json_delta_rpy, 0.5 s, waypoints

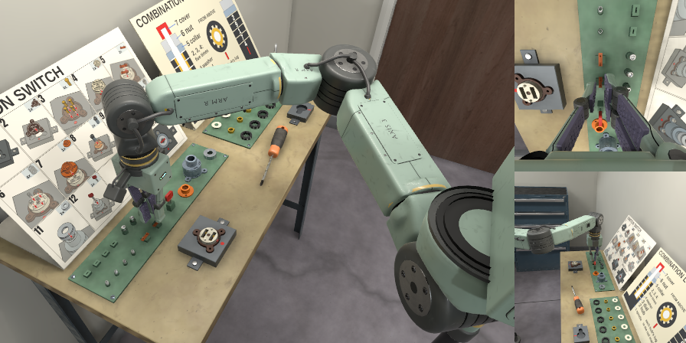R 727 -13 869, 0 0 -100, 100 0 0, 12. Base. Camera 359 332 1457, 28 -65 -71, -90 -43 4

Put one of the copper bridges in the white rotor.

{"arm": {"position": {"x": -0.3, "y": 0.0, "z": -19.3}, "rotation": {"roll": 0.1, "pitch": -0.3, "yaw": 0.0}}, "base": {"forward": 0.0, "left": 0.1, "turn_left": 0.0}}
